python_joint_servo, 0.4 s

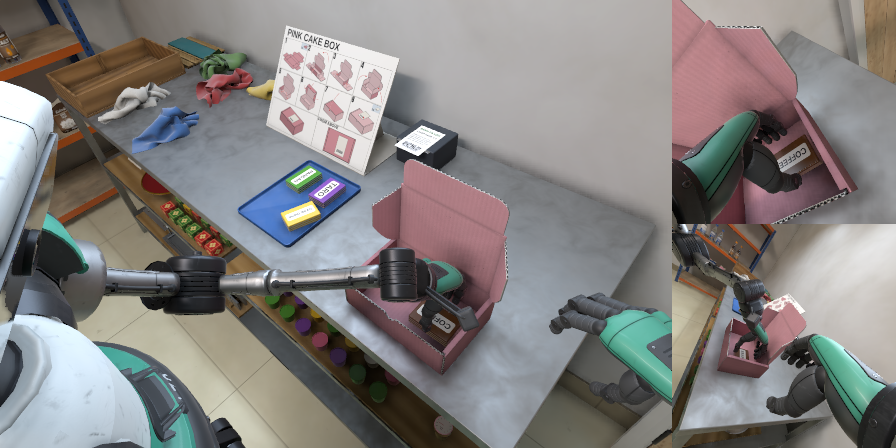R joints 22 61 -8 99 115 -67 -59, 480 -260 1015, 17 39 -90, 35 83 43, 62, tips 15 8 124, 21 85 125, 4 86 126, -12 86 121, -28 88 110. L joints 42 6 -55 89 4 -84 54, 517 -48 853, 0 1 -100, -100 0 0, 64, tips 15 -7 124, 21 -86 125, 4 -86 126, -13 -86 121, -27 -89 109. Torso joints 288. Base. Camera 136 -258 1510, 45 55 -71, 70 -70 -10
right.servo_j([0.386, 1.063, -0.148, 1.736, 2.005, -1.173, -1.024])
right.gripper.move(0.062)
right.move_thumb(0.015, 0.008, 0.124)
right.move_index(0.021, 0.085, 0.125)
right.move_middle(0.004, 0.086, 0.126)
right.move_ring(-0.012, 0.086, 0.121)
right.move_little(-0.028, 0.088, 0.110)
left.servo_j([0.733, 0.107, -0.959, 1.551, 0.066, -1.474, 0.950])
left.gripper.move(0.064)
left.move_thumb(0.015, -0.007, 0.124)
left.move_index(0.021, -0.086, 0.125)
left.move_middle(0.004, -0.086, 0.126)
left.move_ring(-0.013, -0.086, 0.121)
left.move_little(-0.027, -0.089, 0.109)
torso.move(0.288)
base.move(0.000, 0.000, 0.000)

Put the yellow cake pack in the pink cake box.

right.servo_j([0.386, 1.063, -0.150, 1.738, 2.003, -1.172, -1.022])
right.gripper.move(0.063)
right.move_index(0.021, 0.086, 0.125)
right.move_little(-0.028, 0.087, 0.109)
left.servo_j([0.703, 0.261, -0.885, 1.855, 0.147, -1.645, 0.908])
left.gripper.move(0.065)
